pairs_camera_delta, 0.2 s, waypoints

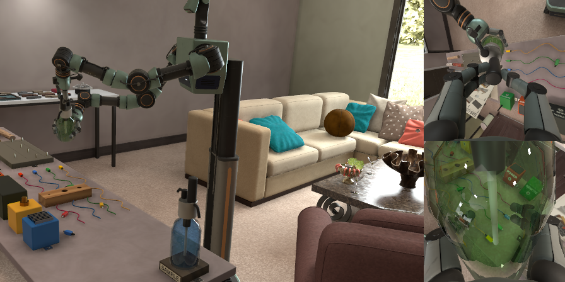R -725 -40 1985, -26 75 -61, -94 -34 -2, 61, tips 0 -43 144, 12 35 145, -12 36 145. L -668 -191 1838, -26 63 74, 43 76 -49, 17, tips 0 18 145, 12 -16 146, -12 -16 146. Base. Camera 720, 7 -96 -26

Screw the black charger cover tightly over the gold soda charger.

R: position x=+1 y=-2 z=+0 rotation rx=+1.0 ry=-2.2 rz=-3.4 grip=-15 thumb thumb_x=+0 thumb_y=+31 thumb_z=-6 index index_x=+0 index_y=-25 index_z=-4 middle middle_x=+0 middle_y=-23 middle_z=-4 | L: position x=+0 y=+0 z=-1 rotation rx=-6.8 ry=+17.6 rz=+20.0 grip=-15 thumb thumb_x=+0 thumb_y=-15 thumb_z=-6 index index_x=+0 index_y=+11 index_z=-4 middle middle_x=+0 middle_y=+11 middle_z=-4 | base forward=+0 left=+0 turn_left=+0.0
